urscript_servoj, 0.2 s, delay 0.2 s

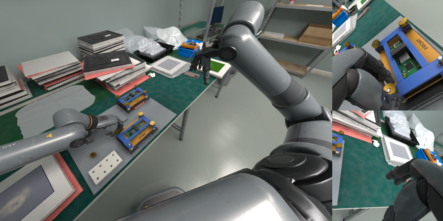R joints 25 71 3 133 67 -97 46, 504 -292 334, 0 0 -100, 100 0 0, 96, tips 17 -13 122, 29 106 123, 6 107 125, -18 107 121. L joints 54 82 -75 131 65 -34 14, 483 138 92, 1 0 -100, -57 82 -1, 17, tips 23 -30 123, 25 -65 125, 6 -62 123, -13 -41 58. Torso joints 595. Base. Camera 125 -23 597, 63 -19 -75, -29 -96 0
servoj([0.4301, 1.2367, 0.0564, 2.3196, 1.1656, -1.6925, 0.7944]) # right
rq_move(0) # right
set_thumb([0.017, -0.013, 0.122]) # right
set_index([0.029, 0.106, 0.123]) # right
set_middle([0.006, 0.107, 0.125]) # right
set_ring([-0.018, 0.107, 0.121]) # right
servoj([0.9456, 1.4356, -1.3037, 2.2938, 1.1427, -0.6004, 0.2521]) # left
rq_move(210) # left
set_thumb([0.023, -0.030, 0.123]) # left
set_index([0.025, -0.065, 0.125]) # left
set_middle([0.006, -0.062, 0.123]) # left
set_ring([-0.013, -0.041, 0.058]) # left
set_torso([0.595])
set_base([0.000, 0.000, 0.0000])

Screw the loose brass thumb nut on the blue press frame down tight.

servoj([0.4318, 1.2367, 0.0541, 2.3181, 1.1653, -1.6919, 0.7942]) # right
servoj([1.0302, 1.4093, -1.3149, 2.2192, 1.4955, -0.6288, -0.1806]) # left
rq_move(251) # left
set_thumb([0.014, -0.053, 0.114]) # left
set_index([0.024, -0.049, 0.120]) # left
set_middle([0.006, -0.054, 0.119]) # left
set_ring([-0.013, -0.042, 0.057]) # left
set_base([0.000, 0.000, -0.0001])
